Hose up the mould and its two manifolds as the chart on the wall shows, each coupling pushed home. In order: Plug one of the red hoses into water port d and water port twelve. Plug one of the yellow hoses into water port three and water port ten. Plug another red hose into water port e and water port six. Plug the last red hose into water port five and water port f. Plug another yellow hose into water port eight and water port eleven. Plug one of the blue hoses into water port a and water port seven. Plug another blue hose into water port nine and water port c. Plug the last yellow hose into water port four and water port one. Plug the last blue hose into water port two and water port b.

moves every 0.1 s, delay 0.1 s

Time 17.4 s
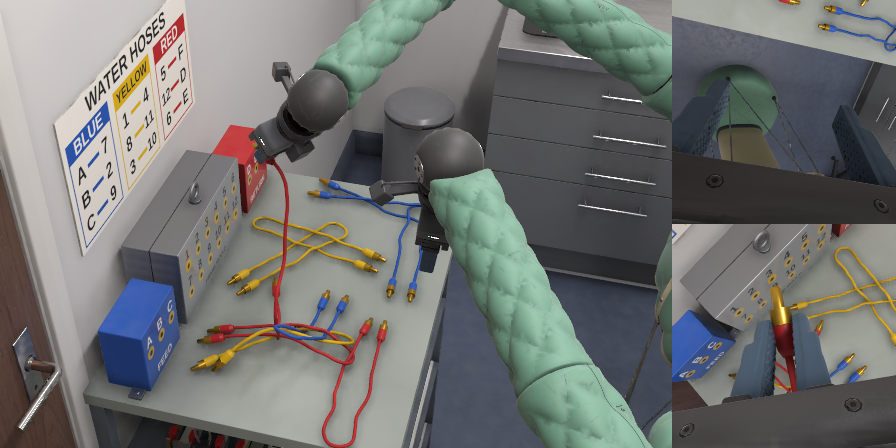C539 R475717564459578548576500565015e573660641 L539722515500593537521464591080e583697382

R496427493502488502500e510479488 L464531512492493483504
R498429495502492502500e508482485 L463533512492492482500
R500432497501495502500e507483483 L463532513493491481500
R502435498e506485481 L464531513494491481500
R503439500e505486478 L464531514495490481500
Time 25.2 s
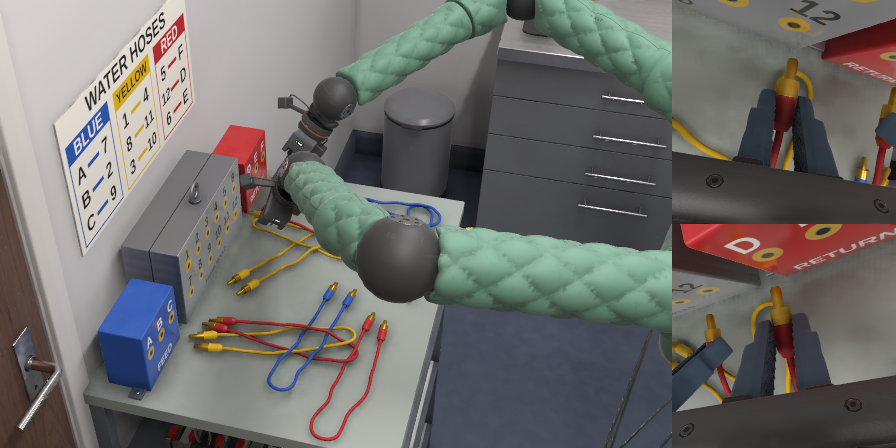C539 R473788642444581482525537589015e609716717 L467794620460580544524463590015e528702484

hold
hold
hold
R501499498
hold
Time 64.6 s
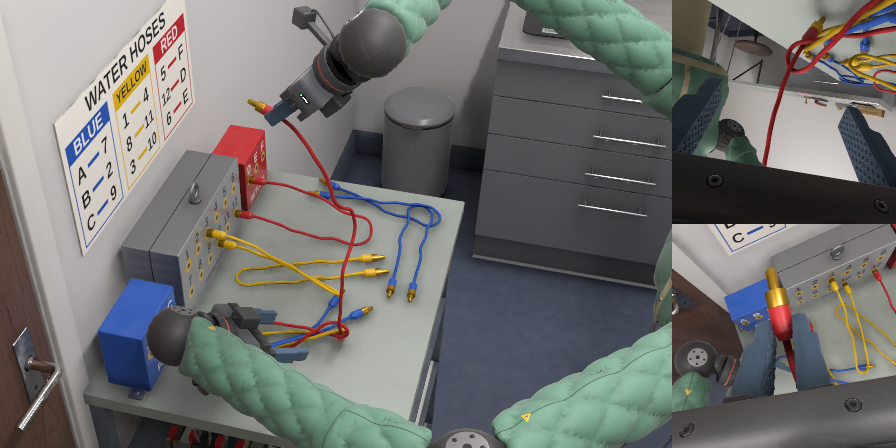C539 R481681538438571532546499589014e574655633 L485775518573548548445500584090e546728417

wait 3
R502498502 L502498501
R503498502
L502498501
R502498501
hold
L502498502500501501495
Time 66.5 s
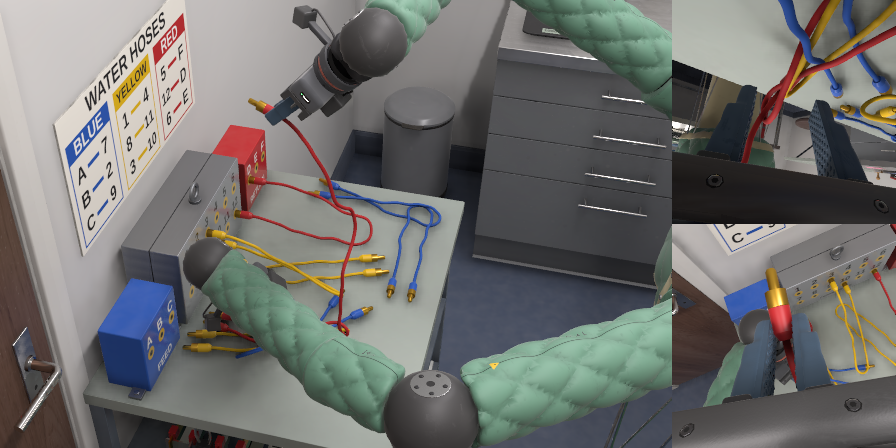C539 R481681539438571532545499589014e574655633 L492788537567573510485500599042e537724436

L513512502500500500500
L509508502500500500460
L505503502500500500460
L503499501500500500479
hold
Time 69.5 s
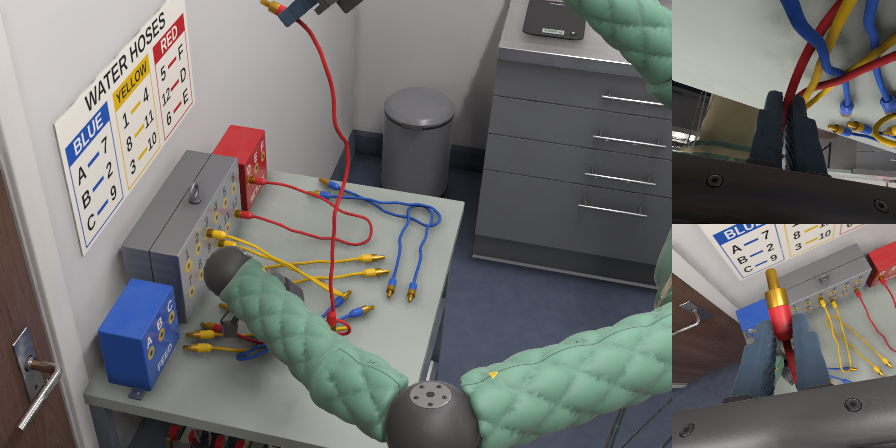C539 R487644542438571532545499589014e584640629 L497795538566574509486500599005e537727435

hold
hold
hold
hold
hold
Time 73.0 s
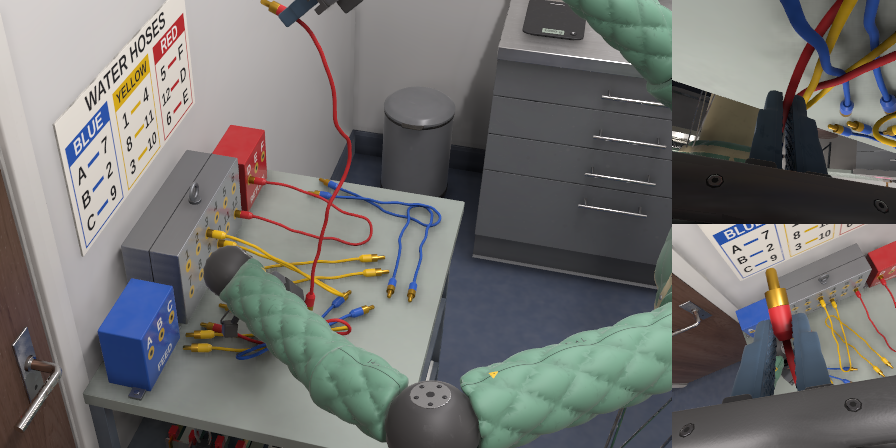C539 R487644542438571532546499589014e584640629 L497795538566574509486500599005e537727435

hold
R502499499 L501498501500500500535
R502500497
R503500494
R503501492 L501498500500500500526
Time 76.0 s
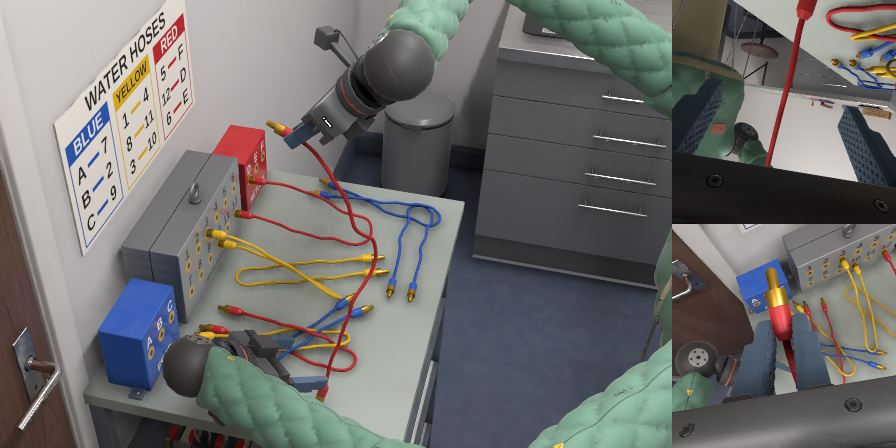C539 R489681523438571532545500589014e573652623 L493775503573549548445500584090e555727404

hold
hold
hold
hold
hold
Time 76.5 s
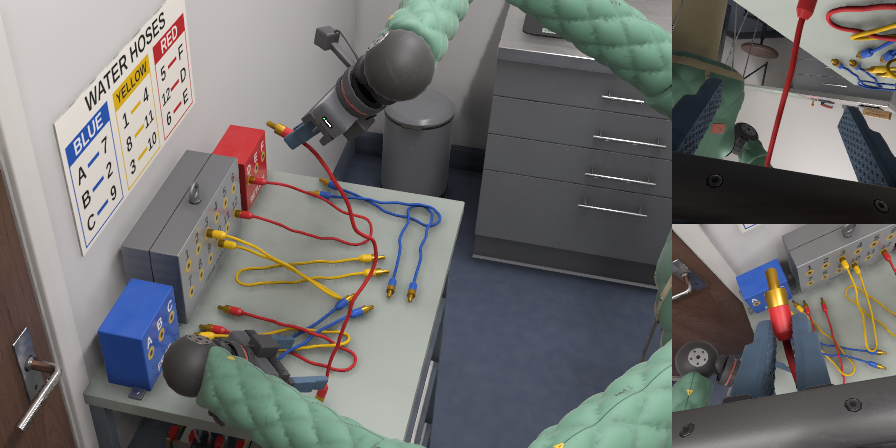C539 R489681523438571532545500589014e573653623 L493775504573549548445500584090e555727404

hold
L501506501499500504488
L501515502498501508461
L501526503496501513500
L502535505495501517463e498502502
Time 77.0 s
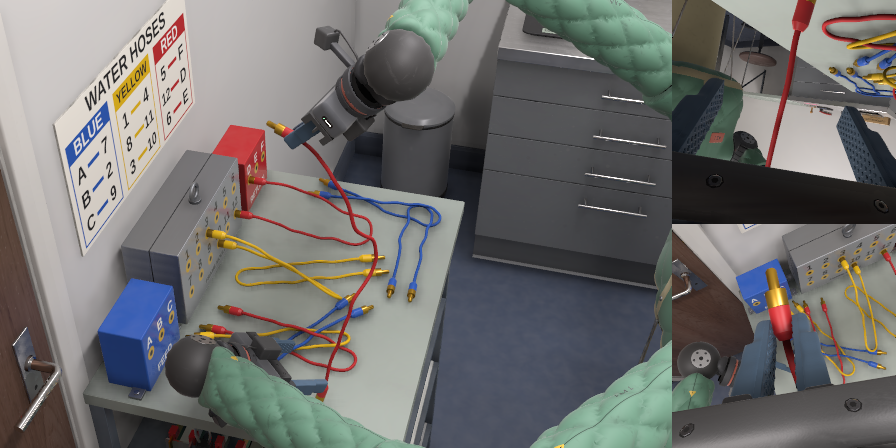C539 R489681524438571532545500589014e573653623 L493777504571552547446499584088e556728404

Re495506494 L506536507496501515500e499504501
L510530509497500511500
L514523510
L516520511
L513513510
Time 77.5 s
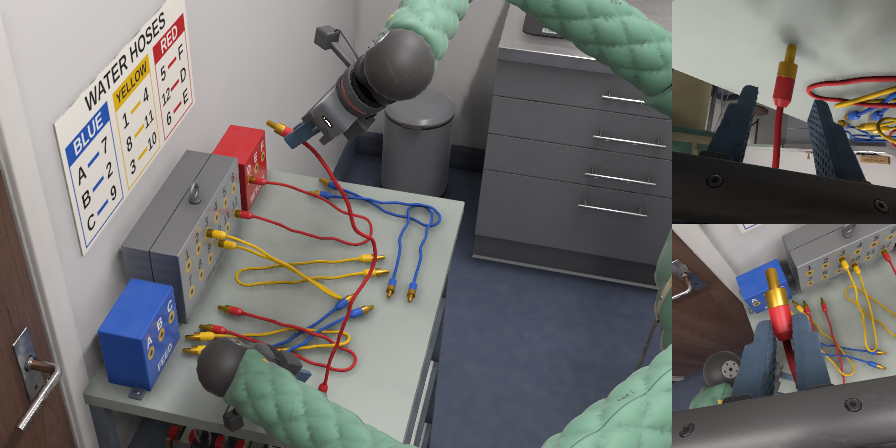C539 R489681524438571532545500589014e573652623 L497796507558570542448492585040e557729401

L509507507500500500460
L506503504
hold
hold
hold
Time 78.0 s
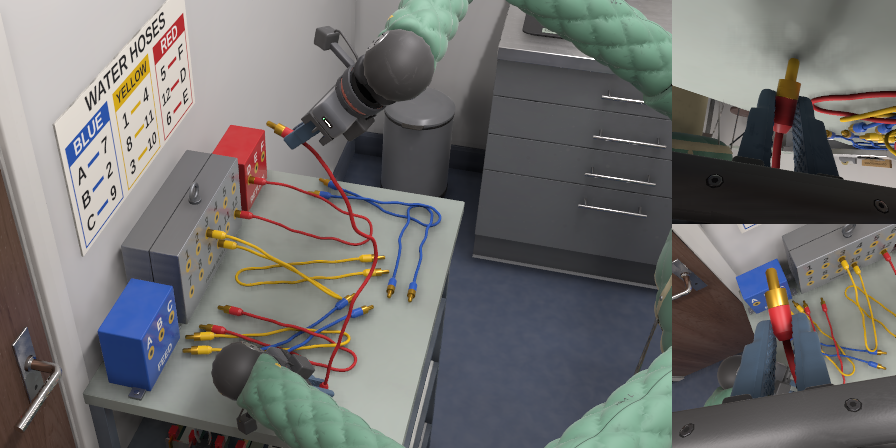C539 R489681523438571532545500589014e573652623 L500800510558570542448492585015e557732401

hold
R503503507
R504508515499499500500
R505516527498499500500
R507524537497498499500e497518536
R508531546497498499500e499522546
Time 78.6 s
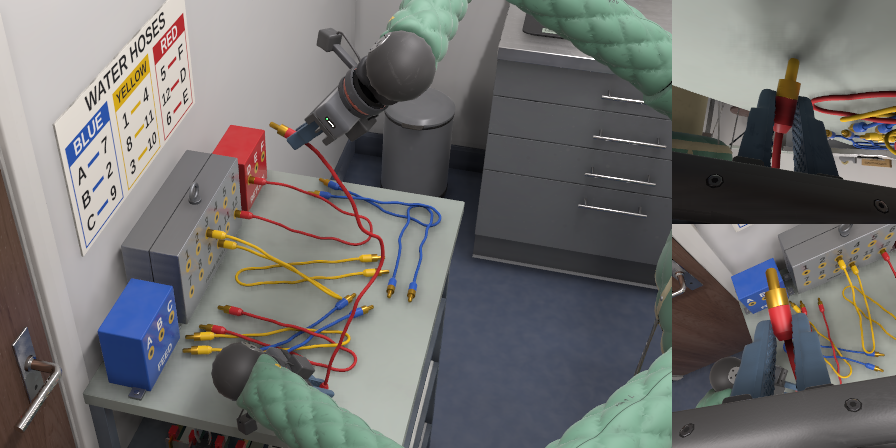C539 R490686529437572530545501589014e573655630 L500800510558570542448492585015e557732401

R510535552497498498500e501527553 L501497501
R510536554496498498500e503529555 L501492500499501502500
R510537554496498498500e506531554 L501485500498502504500
R510537555496498499500e510532554 L499474506496504507500
R510537553497498499500e512533552 L497467514495506509500
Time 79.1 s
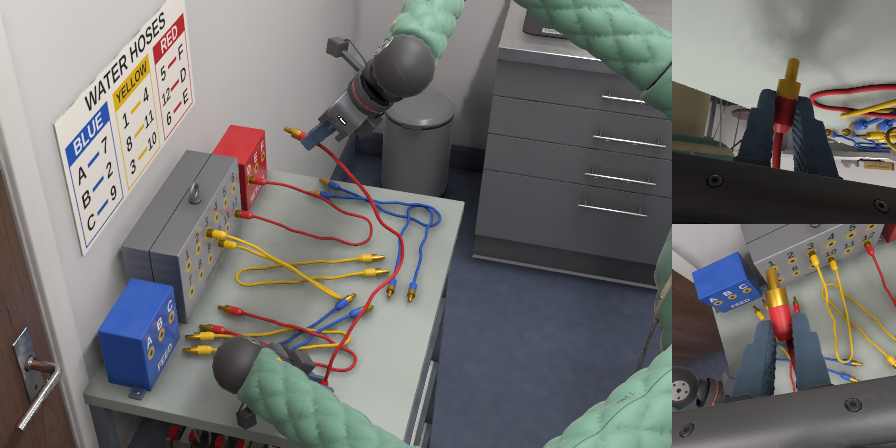C539 R493703553438575524541505591014e577666661 L500798510557571541449492586015e558730401

R510537555497498499500e516534553 L495462526494508512500
R510537554496497498500e519534550 L493463537494508515500
R507538554496497498500e521535547 L491467547494509516500e474476538
R505538554496498498500e522536544 L490470552495509517500e472476544
R501540551496498498500e522537540 L489475555495509517500e472479548
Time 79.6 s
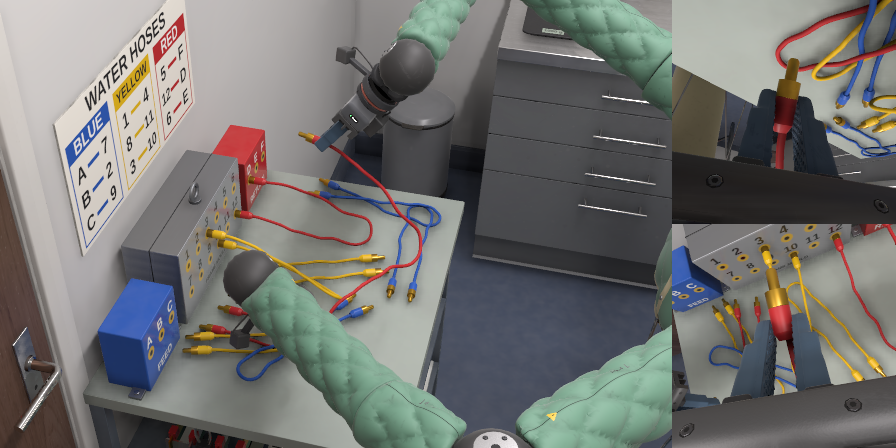C539 R498726585439577515537511592014e589682690 L497780526542587525464491593015e550717412

R496540549496497499500e522536536 L488477556496509517500e474481551
R492542550496497499500e523537533 L488481559497509518500e475482553
R491541549496497499500e522536529 L488484559497509519500
R490543549496497498500e522534526 L488487561498510520500
R489542550496497498500 L487489562499510520500
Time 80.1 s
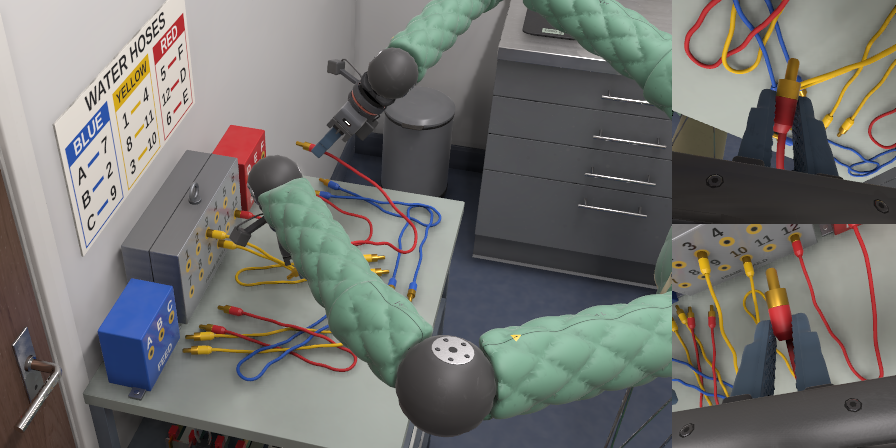C539 R495748612440580506532517593014e603700710 L490770556516598513483490598015e538705436

R490542549496497499500 L487493562500509520500
R489541548497497499500e519528517 L487496562501509520500
R489541545497497499500e513525511 L487501561502509519500
R487538540497497499500e509525508 L487505560502509519500
R484535532497498499500e502522503 L486508558503509519500
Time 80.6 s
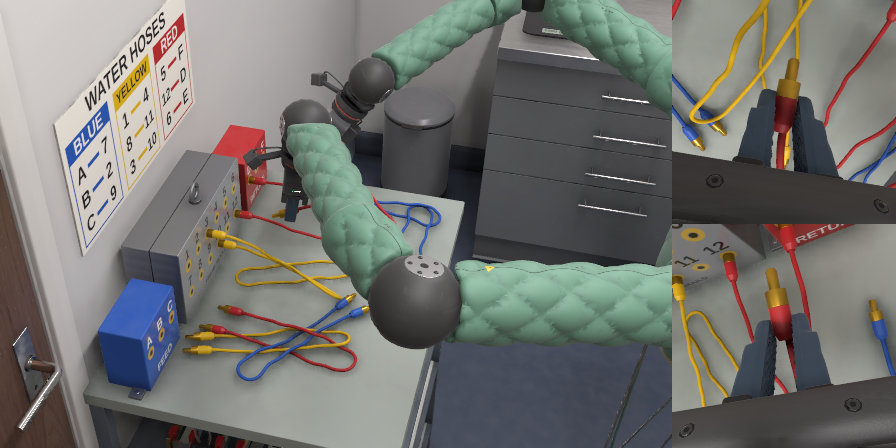C539 R489772638443582497528523593014e616714722 L482767590482598513505488599015e531699463

R482530524498498499500e495518498 L485512553504508517500
R482524514499499499500e489515494 L482516542504507514500
R483517507e485511491 L480517530503506511500e497515522
R487510502500500500500 L480516517503504508500
R493505500 L482516508502502505500
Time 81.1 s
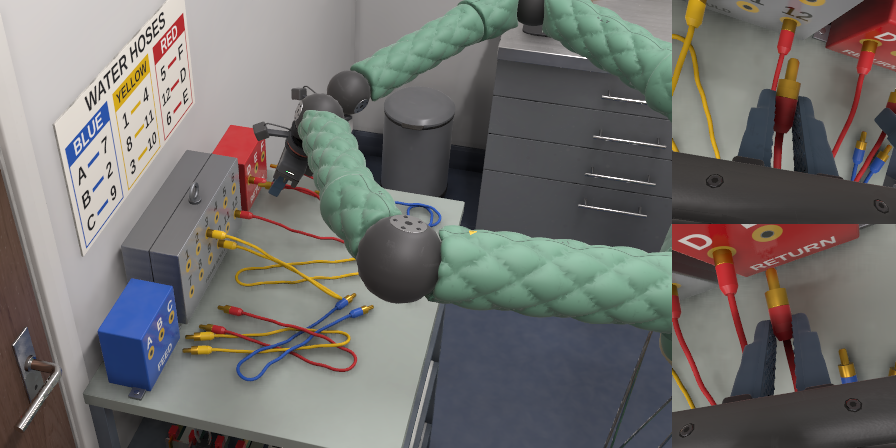C539 R479788651445583492525526593014e616722722 L473774617458588522523487596015e528701483

R498501500 L487513503
R500499499 L492506502
R501498499 L496502500500500501500
hold
hold
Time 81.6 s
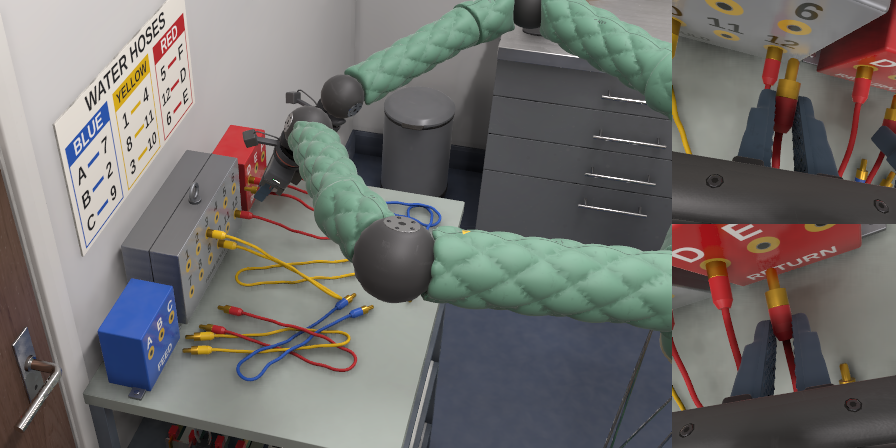C539 R477790651445583492525526593014e614723721 L467780620455586524525486596015e527705487

hold
hold
hold
R500498497 L501498497
R500498496 L501498496
hold
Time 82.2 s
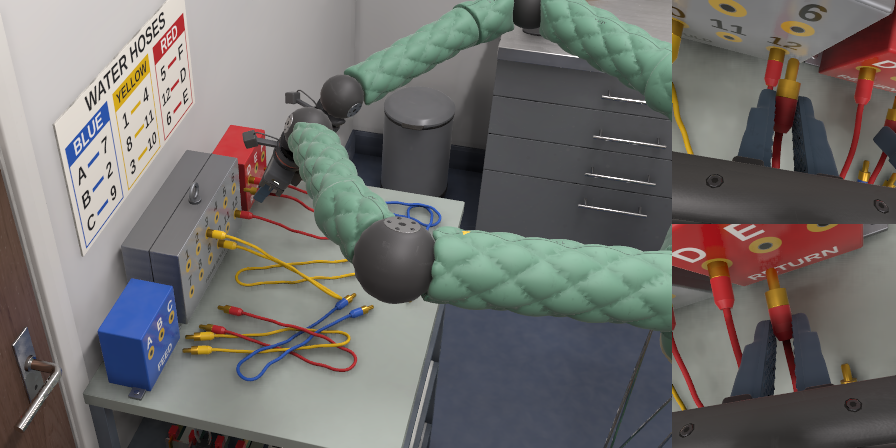C539 R477790651445583492525526593014e614723721 L466780619454586524525487596015e527705487

hold
hold
R496498501500499500500 L496499501
R491498502 L491499502
R489498502 L489498502
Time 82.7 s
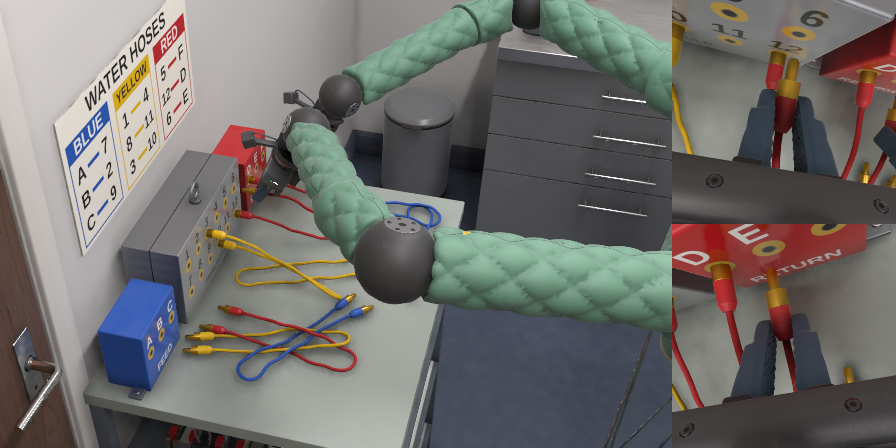C539 R476790651445583492525526593014e614723721 L466780619454586524525487596015e527706487

R489498502 L488498501
R490498501 L490497501
R493498500 L493497501501500501500
R496497500500500501500
hold
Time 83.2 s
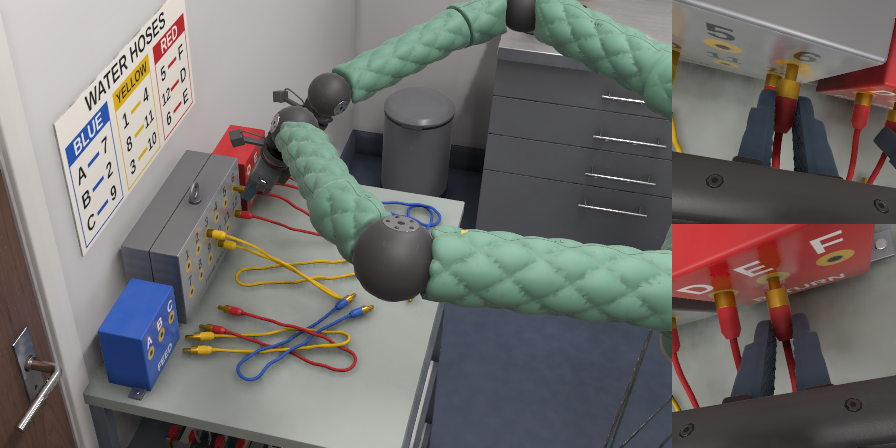C539 R471790653445583492525526593014e610723719 L460780621454586524525486596015e527707490

hold
hold
R497498499 L496498500
R494498500 L493498501
R491498501e489501492 L490498502e500509511
R488498501 L488498502
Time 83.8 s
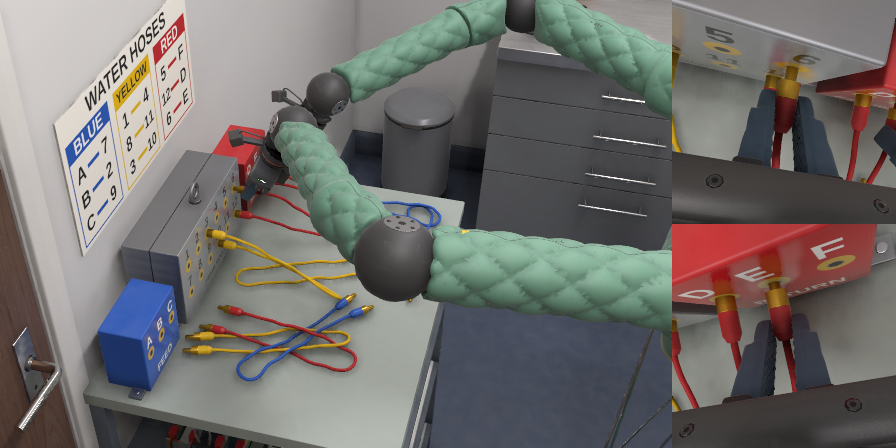C539 R470790653445583491525526593014e610724718 L460780621455586524525486596015e527708490

R486498502 L488498502
R487498502 L487498503
R488499502 L487498503
hold
hold
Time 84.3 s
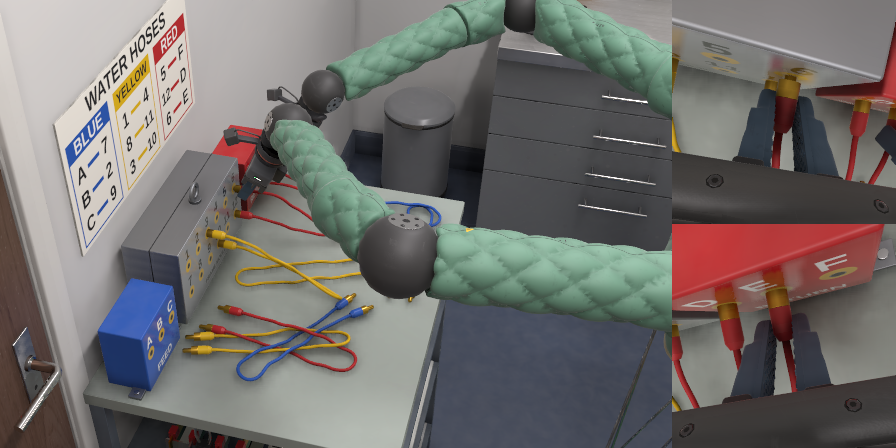C539 R469790653447584491525526593014e607723716 L458780621456587523525487596015e527709493

hold
R487499501 L488498502
R486499502 L487498502
hold
hold
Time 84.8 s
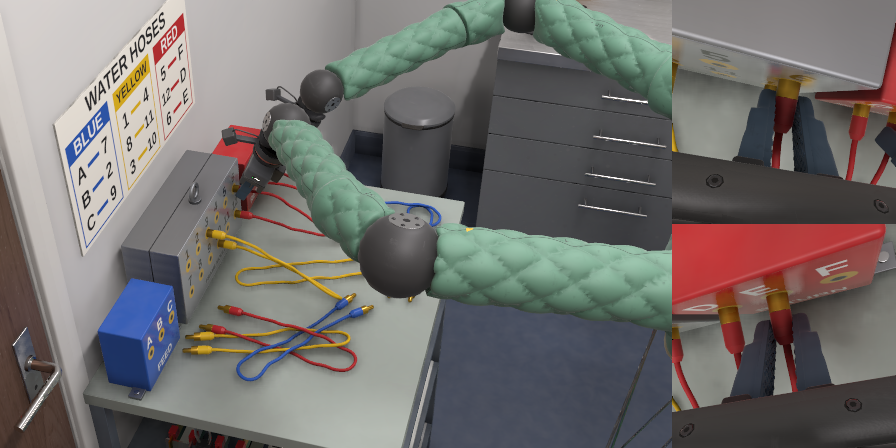C539 R468790653447584491525526593015e607723716 L457780622456587523525487596015e527709493

hold
R496499499500500502500 L496499500501500501500
R502498498500500501500 L502499498
R503498498 L504499498500500500500
R503498497500500500516 L503499497500500500515
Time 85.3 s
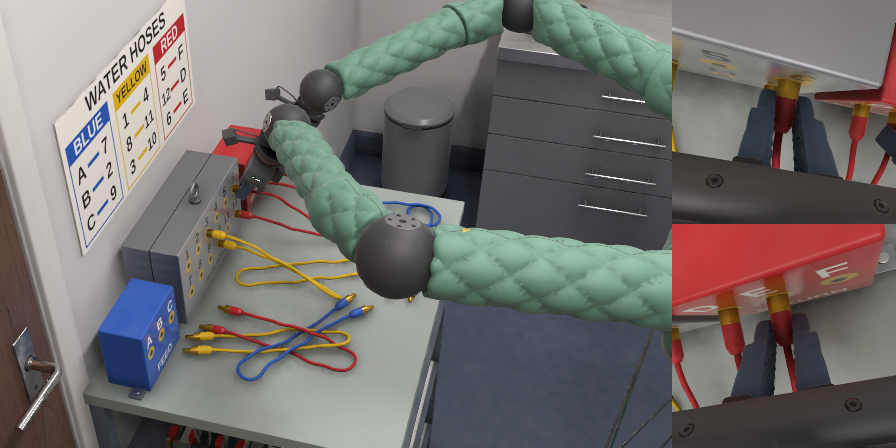C539 R468790653447584491525526593014e607723717 L457780622455586524525486596015e527709492

hold
hold
hold
L503496499
R504493500 L504492498
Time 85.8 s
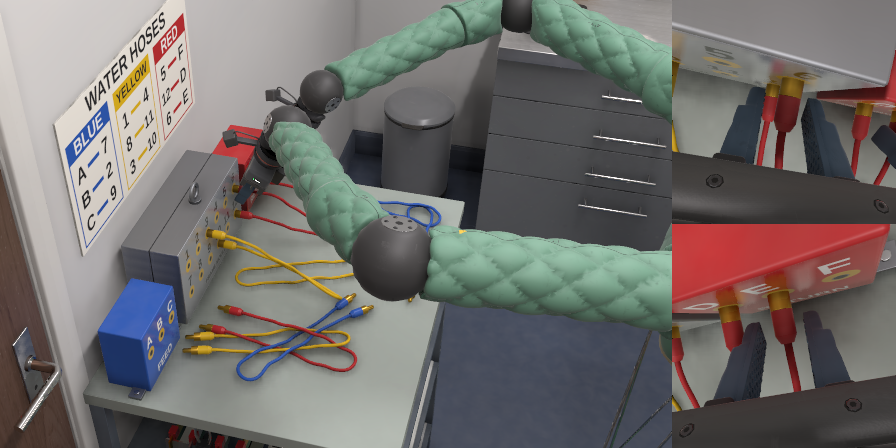C539 R468790653447585491525526593030e608723717 L458781621455586524525487596030e527708491

R507489500 L506488496
R512481501 L510481493
R516473500500499500503e505492503 L513477489
R520463498498498498500e507486504 L514476479499501499500
R523456494497496496508 L513479468498502498503
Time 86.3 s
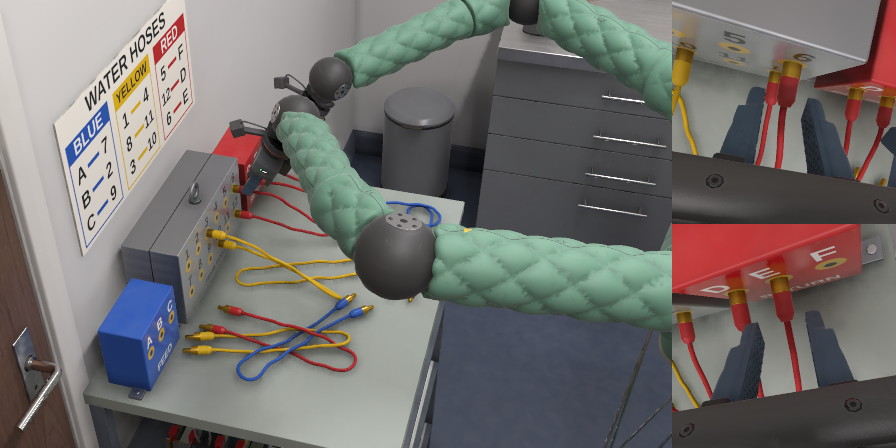C539 R474781654448585490524526593033e612720720 L462773618456586524525487596030e528704487

R526450487494492493500 L509486457497503497500
R530451480492487489512 L506497447495504497506
R535452474490483485500 L504502441495505497500e505502460
R541454471488480482514 L503505439495505497500e506504460
R546454468487477480500 L503507437494504496500e508506458
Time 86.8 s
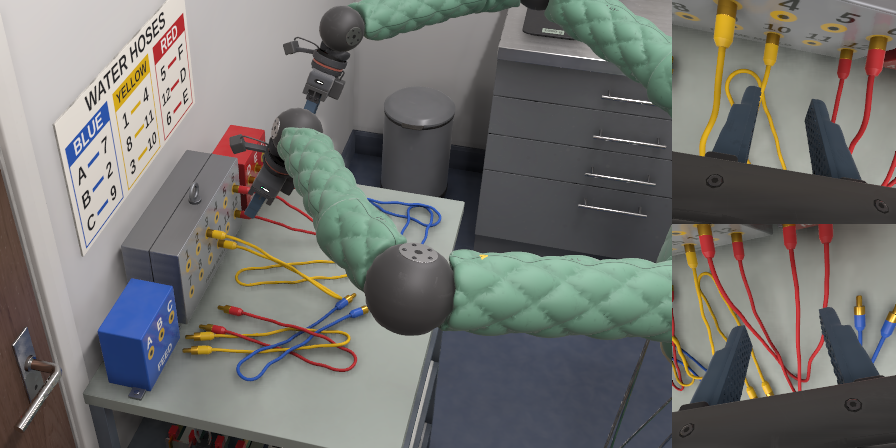C539 R489757645468590469510536593064e618712723 L466769592461590520531492595036e530699466

R548456468488476479509 L504508439494504496504e508508462
R544461471490477481500 L502512445495504497500e508508467
R538466475492479483504 L500516452496504498500
R528476482495484487500 L497522466497503498500
R518485490497490492500 L493528479497501498500
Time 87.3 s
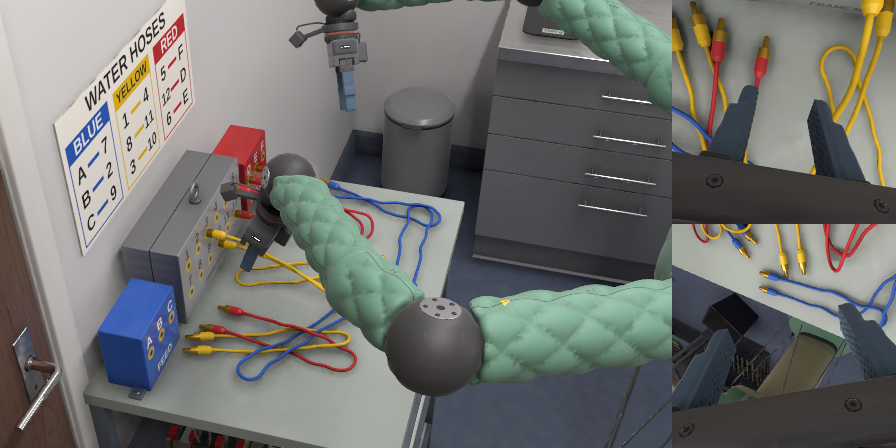C539 R511736630514585449489552585080e614709720 L466776564467593515538499592040e536701443

R509492495498495496500e488500492 L491531491
Re491500494 L492527500
L495519502
L497512501
L499504500
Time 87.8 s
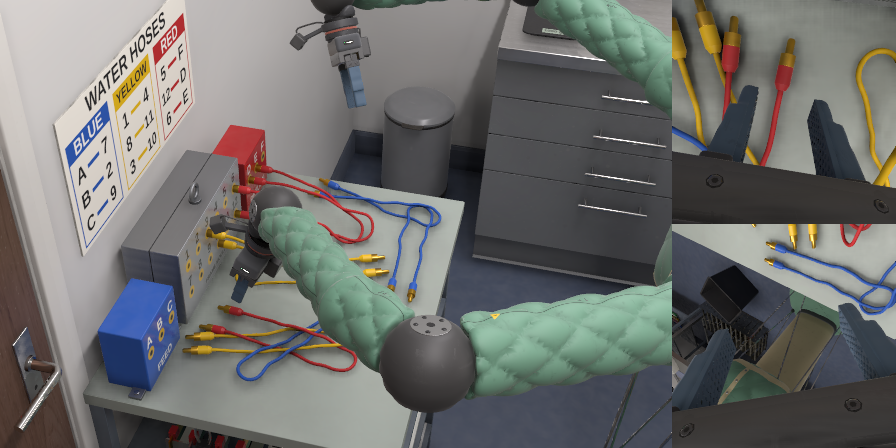C539 R514734629522583449487555583080e612708719 L462791561469594513539500592040e535708443

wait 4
L501499499
hold
L501499500
hold
hold
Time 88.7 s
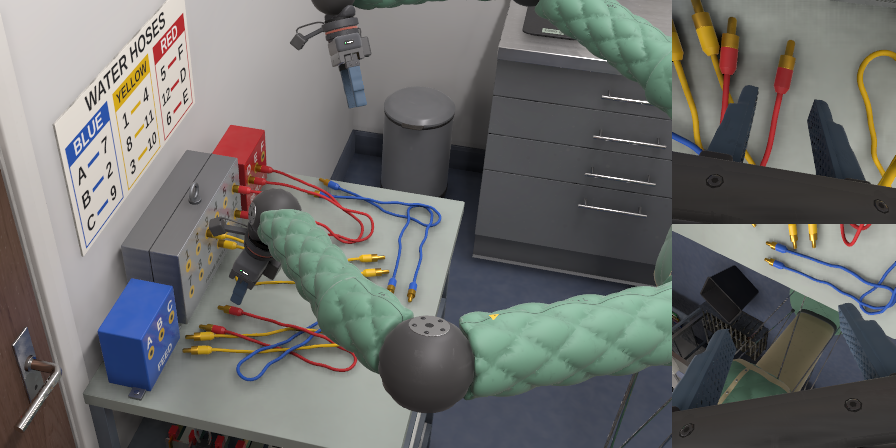C539 R514734629522583449487555583080e612708719 L461792561468594513539500592040e535709443

hold
L498507500500501501495
L495517501501501501488
L492526502501501500500
L490527503
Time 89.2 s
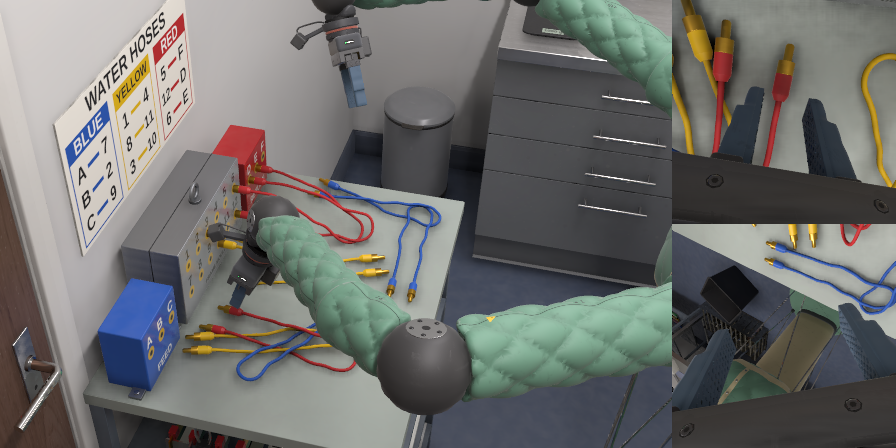C539 R515734629522583449487555583080e612708719 L460797562468594514539500592028e534711444

L493522503500501501500
L496513501
hold
L501499499
L501498499500500500472
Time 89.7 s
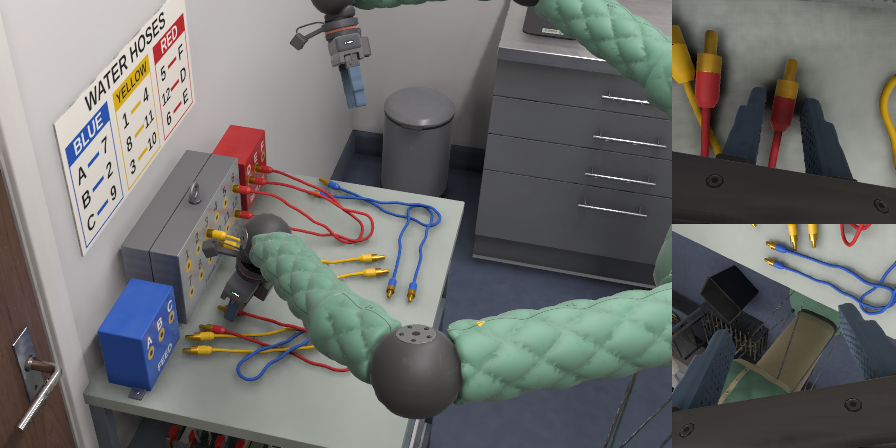C539 R514734629522583449487555583080e612708719 L457806563468594514540500591028e532717448

hold
hold
hold
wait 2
L501494499
L501487499e498497507
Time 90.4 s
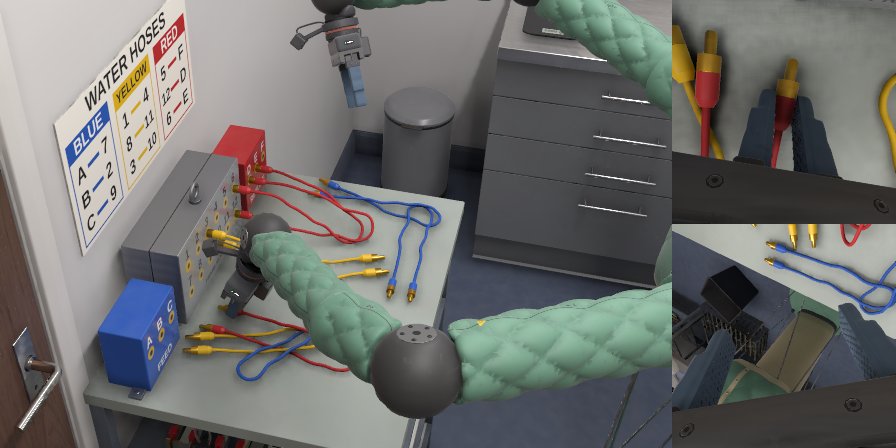C539 R514734629522583449487555583080e612708719 L457806563468594514541500591014e532717448

L501475499e499492505
L501463499e500489503
L503449497501500501500e503482497
L506440495502500503500e505476494
L509432491502500505500
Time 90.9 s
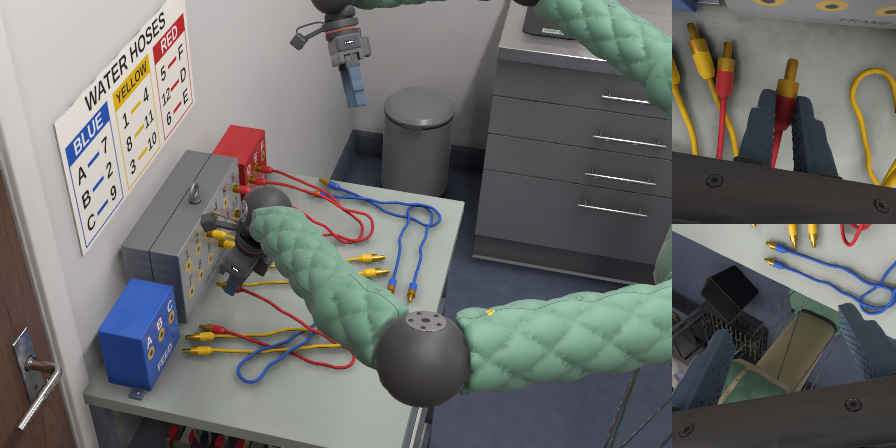C539 R514734629522583449487555583080e612708719 L457787563466593515541500591014e534709446

L512428489503500507500
L513426487504500508500
L513427488504500508500e514476481
L512425488503500508500e514475484
L512424489503500507500e514475486
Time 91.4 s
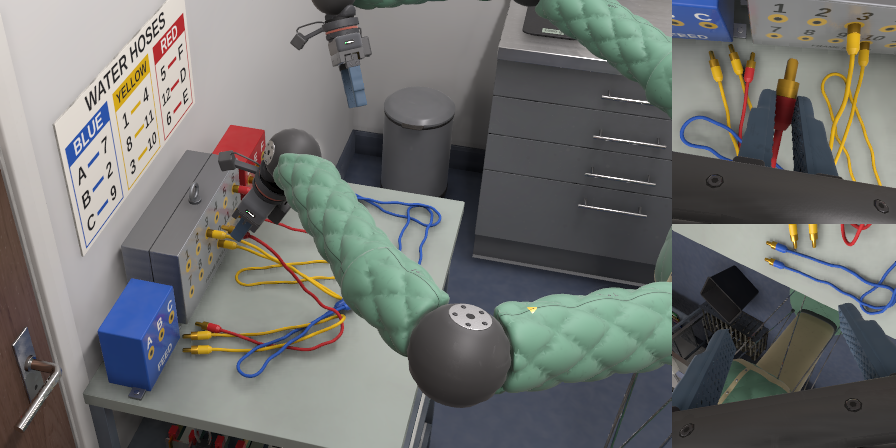C539 R515734629522583449487555583080e612708719 L463750557454586520540500591014e542693433

L512425490503500507500e513477489
R501499498 L512425490503500507500e513478491
R499502494502502499500 L511424490503500506500e512478494
R497505487503505497500 L510426491503500505500e511479497
R493510477505509495500 L508427492502500505500e509479501
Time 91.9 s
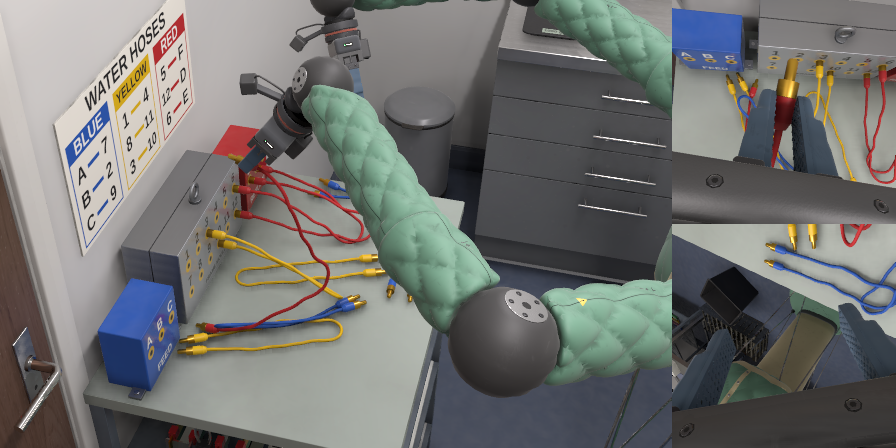C539 R514735627522584450489553584080e611708718 L469710552444579525541500591014e552679424

R489516468507514492503 L507428494501500504500e507479505
R486521458509518489500 L505429496501500503500e505478510
R485523454509521488500 L504434497e503480514
R485525451508522486500 L502435498e502480517
R484525450507523485500 L502438499e501480519
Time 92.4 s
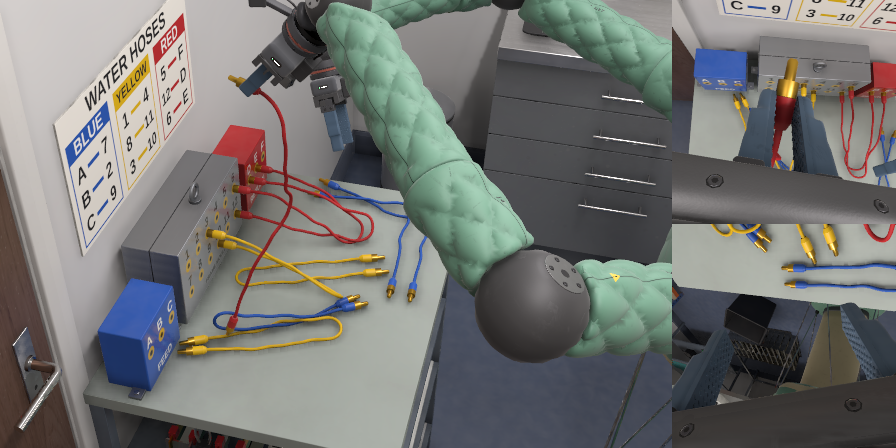C539 R507746608523586455525540588083e599705708 L471673550440575527541500591014e558666424

R485524450505524484500 L502454500e499485517
R485523450502525483504 L502471500500500501500
R485523451500524483500e469514466 L502497500
R484523450499525484505e471514466 L501518500
R483522449497526484500e473520468 L500535500
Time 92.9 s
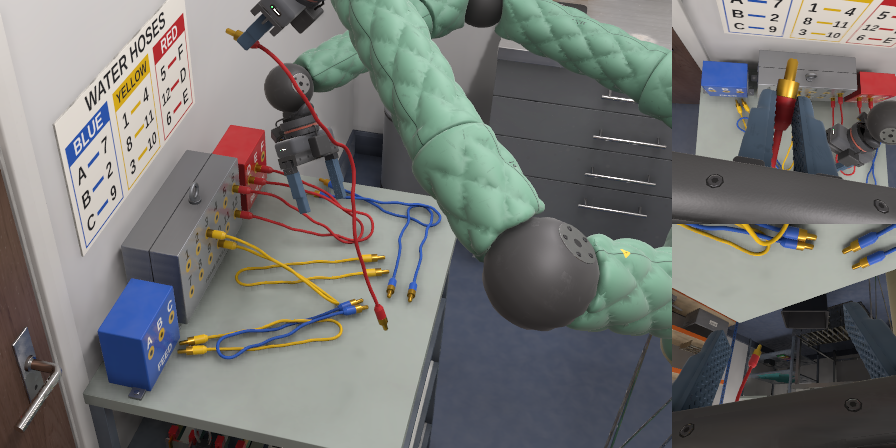C539 R498759581529580448570520569088e582706691 L471659550439575527541500591014e560658429

R484522450495526484500e476525471 L502541501
R485520455494524486500e481526476 L502539501
R488517461493521489500e485523480 L503535501
R491510473494515493500e489518485 L503523502
R495505485496510496500e492515489 L503513502
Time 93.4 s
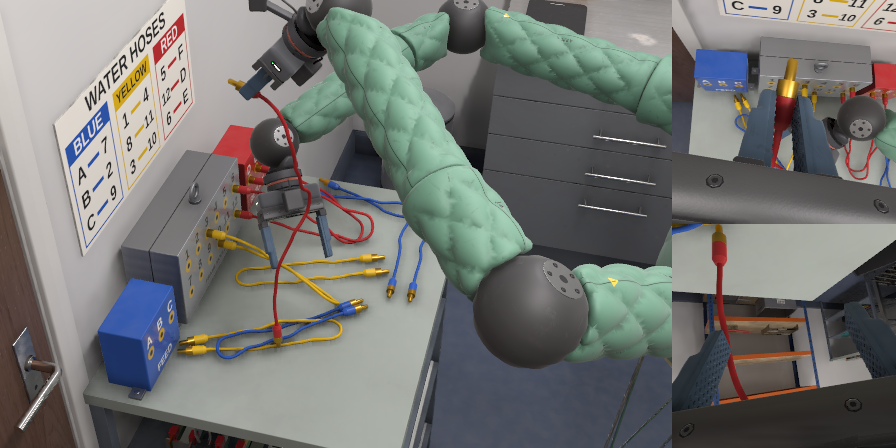C539 R489771556523568430595502532088e572714679 L471680549440575527541500591014e558666424

R498501493498505498500e494513492 L503504501
Re495510493 L502501501
hold
hold
hold
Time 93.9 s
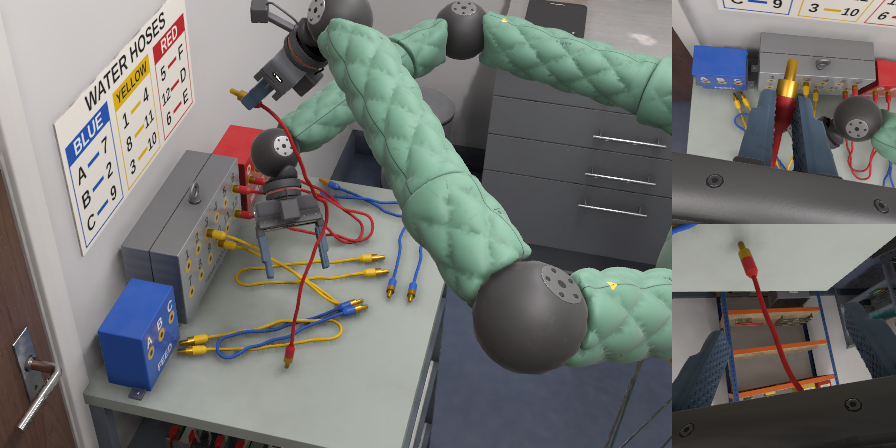C539 R488772553520566427596500527088e571717677 L471682550439575527541500591014e557668423

hold
R502498502 L502498502
R502498503 L503497503
hold
hold
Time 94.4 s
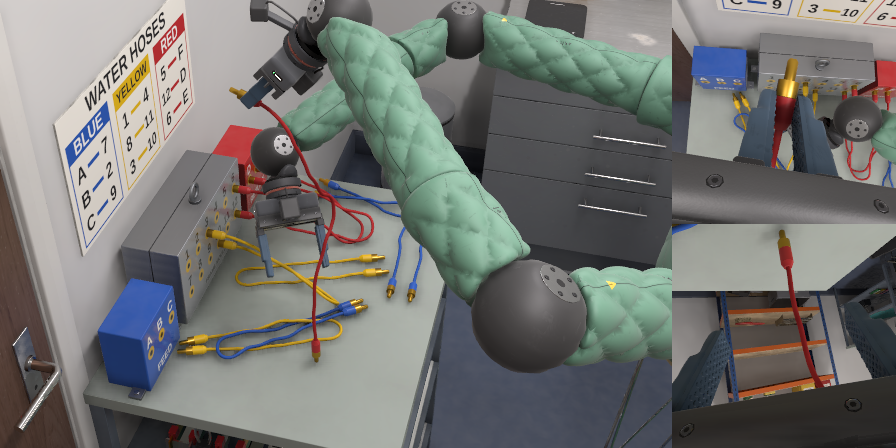C539 R488772554520566427596500527088e571717678 L471682550440575527541500591014e557667423

hold
hold
hold
R502504498499500500494
R504511494498499500475
R506521489498497500500
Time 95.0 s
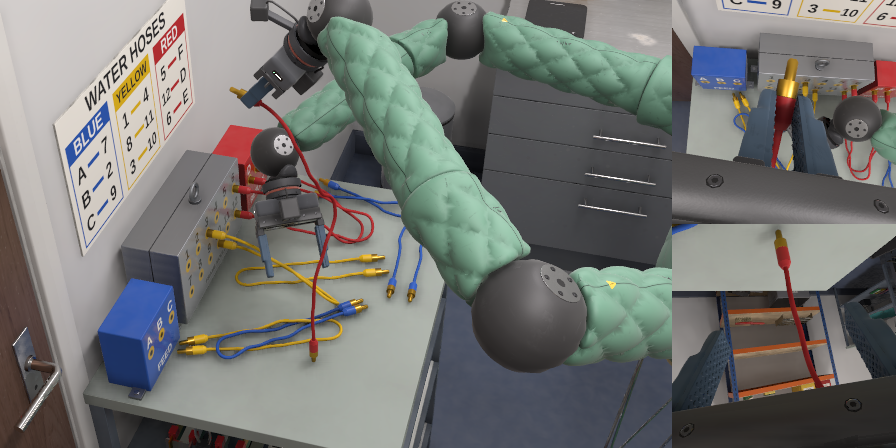C539 R488772553520565427596500527088e571718678 L471682550440575527541500591014e557667423

R507529484497495500476e489529482
R508533481496494500500e488532479
R508533480497495500495
R509527480498497500500
R510523479
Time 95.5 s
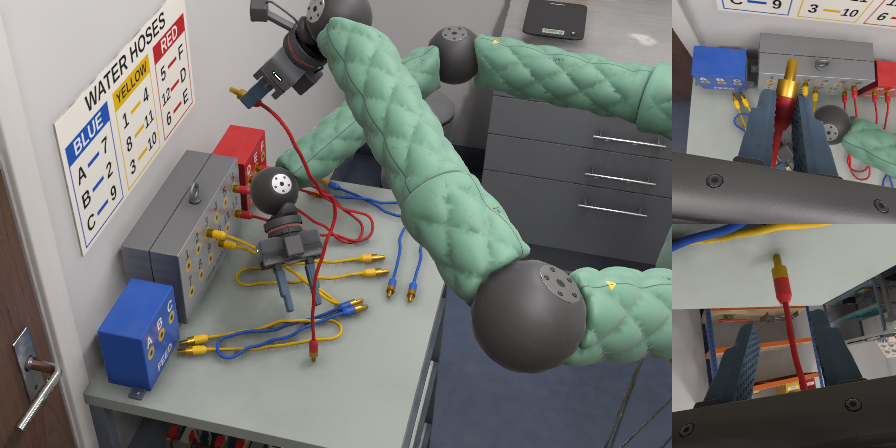C539 R491788545526561426594501534040e568730672 L471682550440575527541500591014e557668423

R510519480499499500500
R509514481
R507511486e493510484
R504505492e495507488
R502501496e497505492
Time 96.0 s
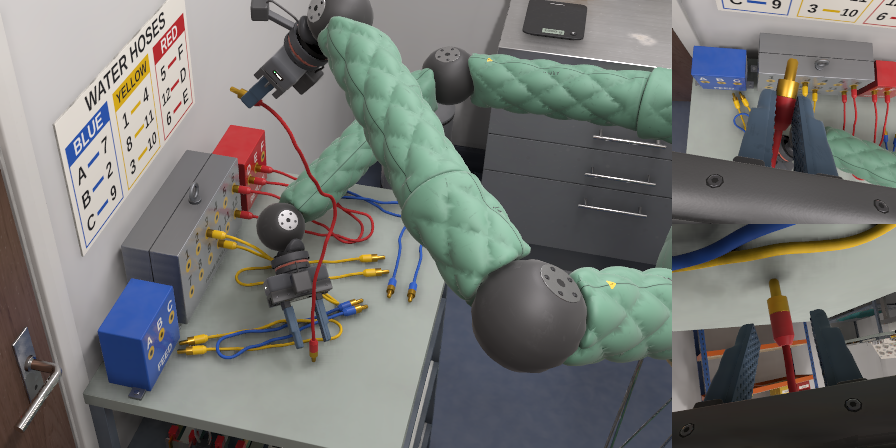C539 R495798534528560425593501536040e565737666 L471682550440575527541500591014e557667423

Re498506494
hold
R501498501500500500460
hold
hold
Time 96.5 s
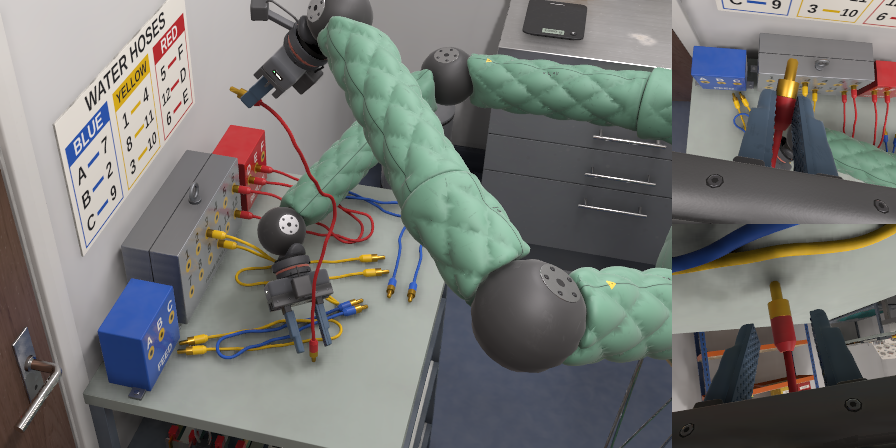C539 R495799533528560425593501536040e565737665 L471682550440575527541500591014e557667424

hold
hold
hold
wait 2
R502491501502499501500
R502483502504498502500
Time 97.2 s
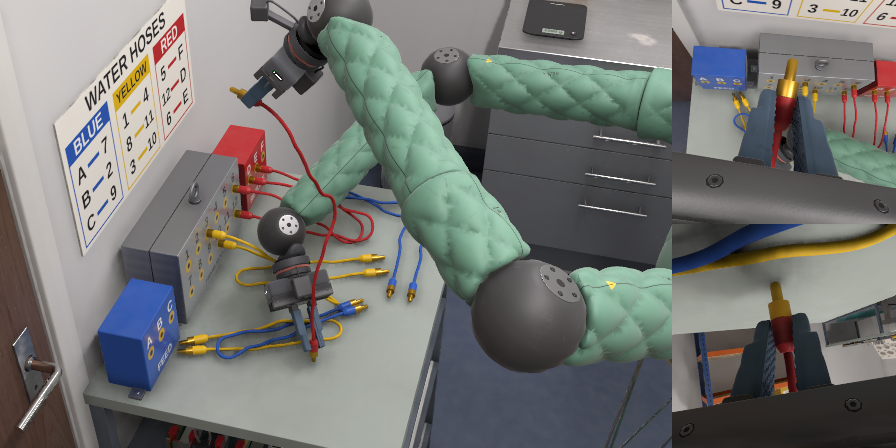C539 R495799533528561426593501536015e565737665 L471682550440575527541500591014e557668423

R502472506508495504500
R502464512511493505500
R501459524514491507500e498454494
R501462536516490508500e502452498 L502499501
R500465550517489509500e506454503 L503505504
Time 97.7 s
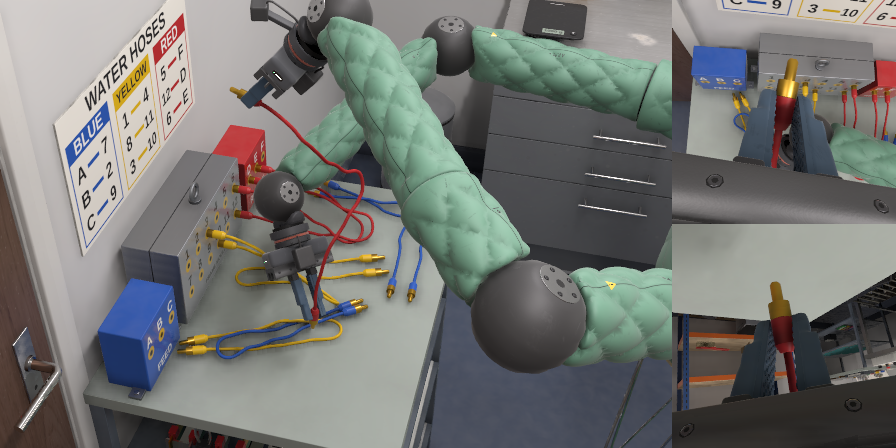C539 R496785539529573439589502545015e564719664 L471682550440575527541500591014e557667423

R500473559517489510500e510461509 L504514507499499499500
R498477566517489511500e513464513 L506528512499498498500
R498482568517488512500e515467514 L508541516499498497500
R498487567517488513500 L511553519498498496500
R498490567517488514500 L512558521498497495500
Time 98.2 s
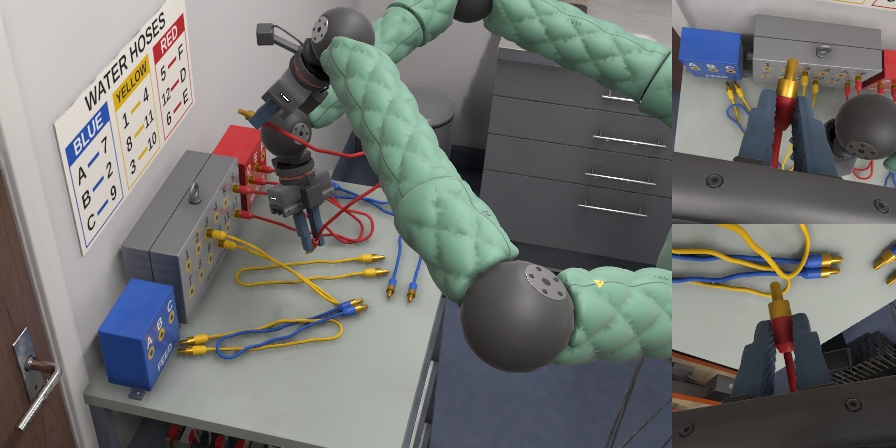C539 R495770573520594473576502565015e572694673 L474697555441577524538500592014e555670425

R497493570516488515500e521480522 L512562525498497495500e480517522
R497496570515487516500e523482524 L510560527498497496500e479517527
R497499569515487517500e524488525 L507556532498497496500e476518534
R497502568514488518500e525494527 L502554536499497496500e474520541
R496505568513488518500e527498530 L498552541499498496500e474521547
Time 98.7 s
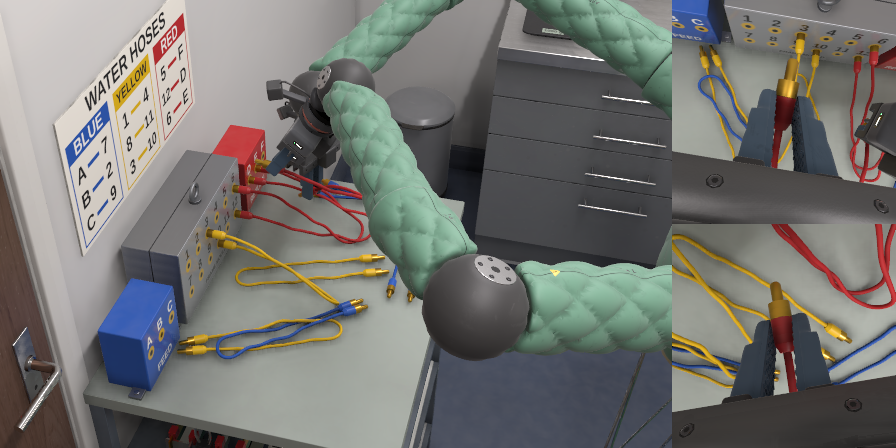C539 R492769609494600503559501581015e587682687 L478729570447583518533500594014e546677436

R495509566512488518500e527504530 L496549544499498496500e474523551
R495512565511488518500e528509532 L495549546499498496500e475525555
R496516561509489518500e528515532 L494548544499498497500
R495518556508489518500e527527533 L493545541499498497500
R493520551507489517500e525542534 L492543538499498497500
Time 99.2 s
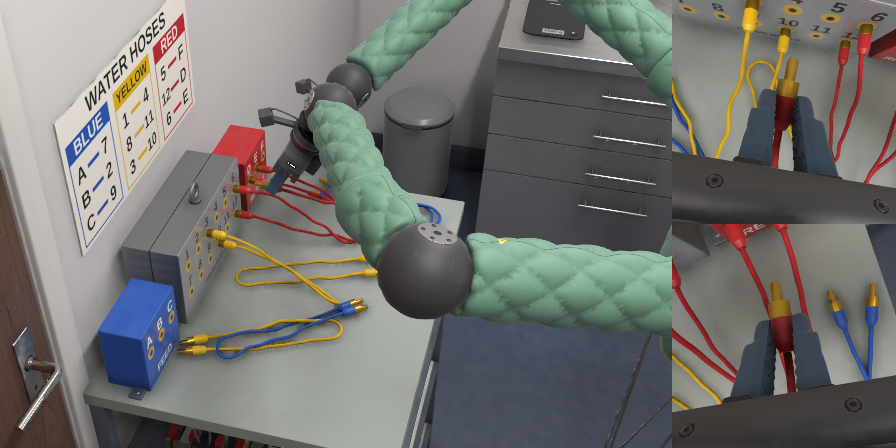C539 R489776644459590517540501592015e605682706 L475757593452587514529500596014e534687461

R489521541506491515500 L488539531500498498500
R484520530504494512500 L484533522500498499500
R481518516503496508500 L482525512
R482515508502497506500 L483519506
R487510502501498504500 L487511502500500500500
